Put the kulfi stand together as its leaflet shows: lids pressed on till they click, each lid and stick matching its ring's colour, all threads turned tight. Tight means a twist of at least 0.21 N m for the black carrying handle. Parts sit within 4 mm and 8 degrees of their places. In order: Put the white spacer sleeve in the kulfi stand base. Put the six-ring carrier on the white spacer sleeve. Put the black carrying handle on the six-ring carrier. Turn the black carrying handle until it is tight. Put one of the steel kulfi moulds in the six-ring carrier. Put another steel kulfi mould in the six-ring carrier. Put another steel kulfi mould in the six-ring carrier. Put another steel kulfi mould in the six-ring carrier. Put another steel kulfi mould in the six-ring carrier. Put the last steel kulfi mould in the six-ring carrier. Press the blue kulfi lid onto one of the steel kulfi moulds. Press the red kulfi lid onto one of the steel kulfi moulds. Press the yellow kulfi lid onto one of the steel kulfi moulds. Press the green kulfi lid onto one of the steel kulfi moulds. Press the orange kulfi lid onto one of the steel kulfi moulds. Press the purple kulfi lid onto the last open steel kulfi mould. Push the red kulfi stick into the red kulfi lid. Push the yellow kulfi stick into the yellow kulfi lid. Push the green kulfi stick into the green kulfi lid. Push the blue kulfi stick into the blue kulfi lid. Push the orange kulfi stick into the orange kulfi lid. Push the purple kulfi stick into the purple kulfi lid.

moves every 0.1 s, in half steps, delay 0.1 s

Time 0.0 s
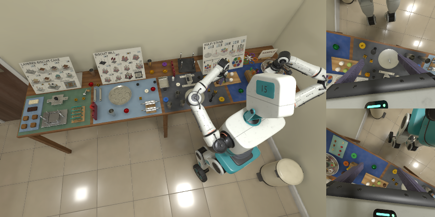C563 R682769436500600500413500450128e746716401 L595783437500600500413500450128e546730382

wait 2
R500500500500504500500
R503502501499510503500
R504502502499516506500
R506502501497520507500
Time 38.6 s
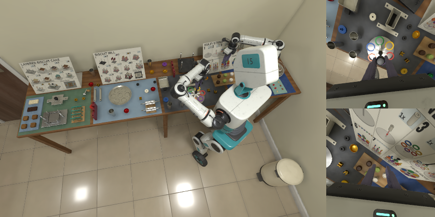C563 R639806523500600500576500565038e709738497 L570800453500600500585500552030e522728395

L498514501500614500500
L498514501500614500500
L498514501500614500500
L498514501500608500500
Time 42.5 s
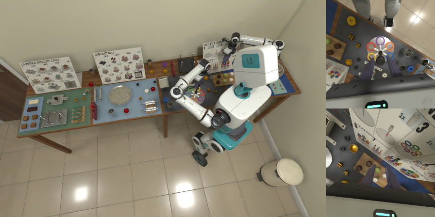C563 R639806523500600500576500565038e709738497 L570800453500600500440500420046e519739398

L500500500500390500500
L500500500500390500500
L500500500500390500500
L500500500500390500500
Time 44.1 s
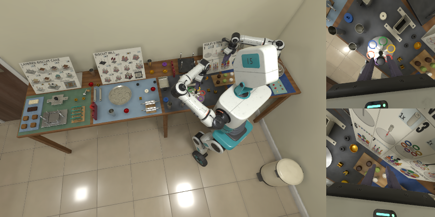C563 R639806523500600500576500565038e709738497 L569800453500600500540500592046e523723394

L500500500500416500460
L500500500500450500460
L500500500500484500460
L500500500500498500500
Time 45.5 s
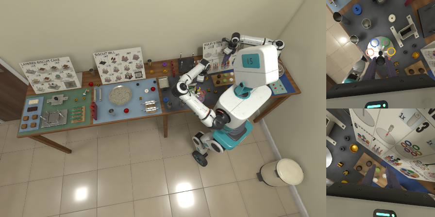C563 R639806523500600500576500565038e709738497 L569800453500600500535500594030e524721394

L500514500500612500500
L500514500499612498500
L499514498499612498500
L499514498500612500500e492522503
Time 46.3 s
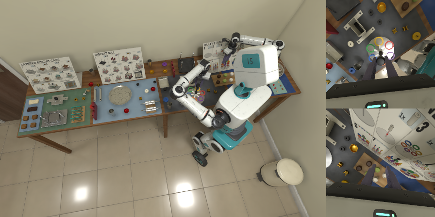C563 R639806523500600500576500565038e710738497 L570800453500600501589500455030e520731396

L497514499498612501500
L497514499498612501500
L497514499500612500500e497516502
L497514499500612500500
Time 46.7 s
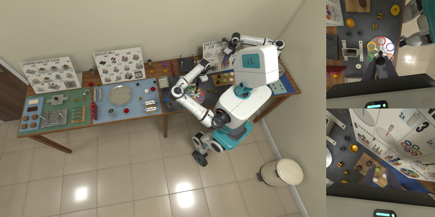C563 R639806523500600500576500565038e710738497 L570800453500600500525500403030e519736397

L497514499500610500500
L497514499500610500500
L498514501501612502500
L498514501501612502500
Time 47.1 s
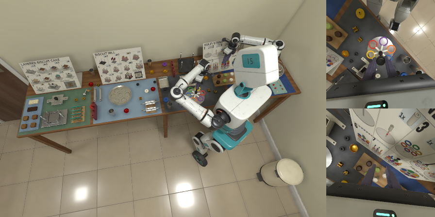C563 R639806523500600500576500565038e709738497 L570800453500600500436500423030e519740398

L498514501500612500500
L498512501500612500500
L498508501500610500500
L498506501500600500500e501504502
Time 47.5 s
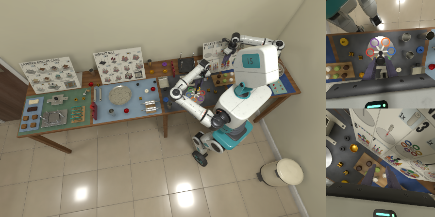C563 R639806523500600500576500565038e709738497 L570800453500600500401500485030e519743398

L498502501500584500516
L498500501500552500500
hold
hold
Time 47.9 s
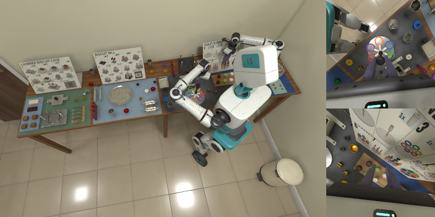C563 R639806523500600500576500565038e709738497 L570800453500600500407500536030e519744398

hold
hold
hold
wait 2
L500500500500466500500
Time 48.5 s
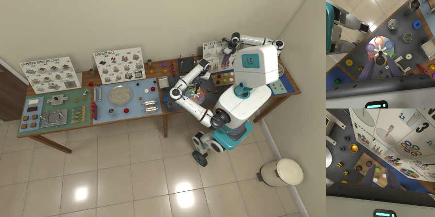C563 R639806523500600500576500565038e709738497 L569800453500600500406500535046e519743398

L500500500500430500500
L500500500500406500500
L500500500500396500500
L500500500500392500500
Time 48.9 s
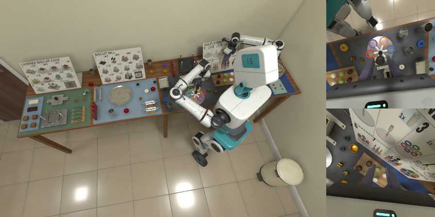C563 R639806523500600500576500565038e709738497 L569800453500600500402500481046e519742398

L502500499500390500500
L500500500500388500500e503480498
L500500500500390500500
L500500500500390500500
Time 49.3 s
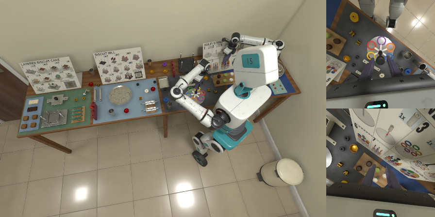C563 R639806523500600500576500565038e709738497 L569800453499600500458500409046e519738397

L500500500499390498500
L500502500502390499500
L500500500502390499500
L500498500500390500500e504478495
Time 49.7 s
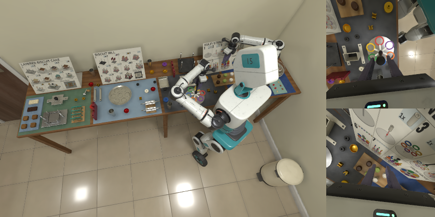C563 R639806523500600500576500565038e709738497 L569800453500600500540500408046e519735397

L500500500500388500500
L501500502500390500500
L500500500500390500500
L500500500500390500500e506476494
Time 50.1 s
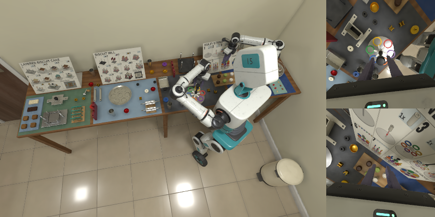C563 R639806523500600500576500565038e709738497 L569800453500600500595500469046e521731396

L500500500500390500500
L500500500500390500500
L500500500500390500500
L500500500500390500500
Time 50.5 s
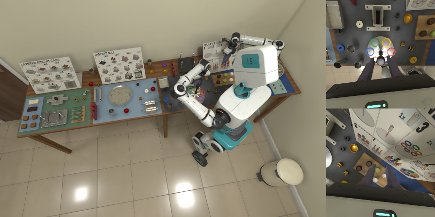C563 R639806523500600500576500565038e709738497 L569800453500600500591500541046e522727395

L500500500500390500500
L502500499500390500500e514468496
L500500500500392500500
L500500500500402500500
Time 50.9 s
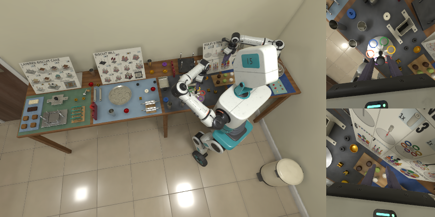C563 R639806523500600500576500565038e709738497 L570800453500600500530500595046e524722394

L500500500500418500460
L500500500500450500460
L500500500500482500460
hold
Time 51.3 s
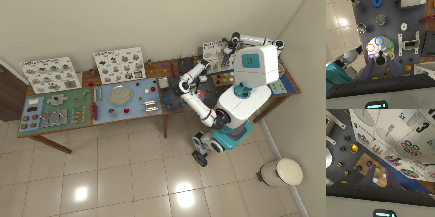C563 R639806523500600500576500565038e709738497 L570800453500600500480500598031e526717393

L500500500500500500469
hold
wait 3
L500504500500536500500
L500506500500572500500
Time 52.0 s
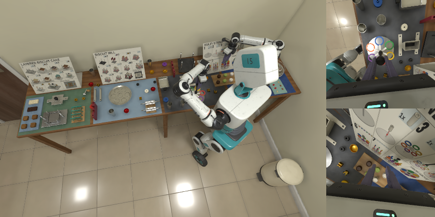C563 R639806523500600500576500565038e709738497 L570800453500600500484500599030e526717393

L500510500500594500500
L500514500500606500500
L500514500500610500500
L500514500500612500500
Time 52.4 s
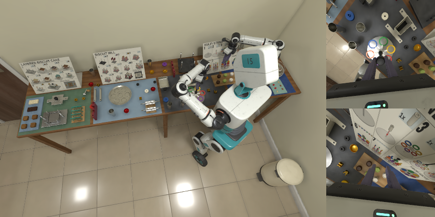C563 R639806523500600500576500565038e709738497 L570800453500600500562500578030e523724395

L500514500500612500500
L499514498500612500500e493522504
L499514498500612500500
L500514500500612500500
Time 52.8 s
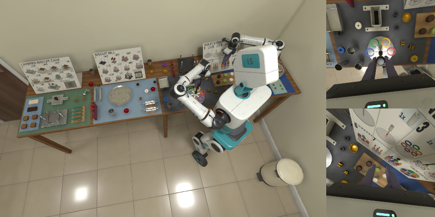C563 R639806523500600500576500565038e710738497 L570800453500600501600500506030e521728395

L500514500498612501500
L499514498498612501500
L499514498500612500500
L499514498500610500500
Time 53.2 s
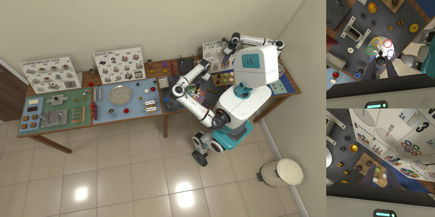C563 R639806523500600500576500565038e709738497 L570800453500600500578500437030e520732396

L498514501498610501500e499516506
L498514501498612501500
L499514498500612500500
L497514499500612500500
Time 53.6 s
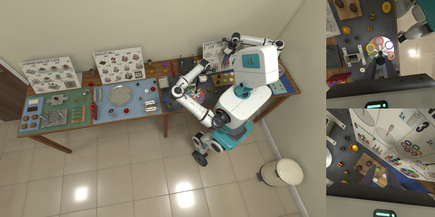C563 R639806523500600500576500565038e709738497 L570801453500600500505500400030e520736397

L498514501500612500500
L498514501500612500500
L498514501500612500500
L498514501500612500500e499512503
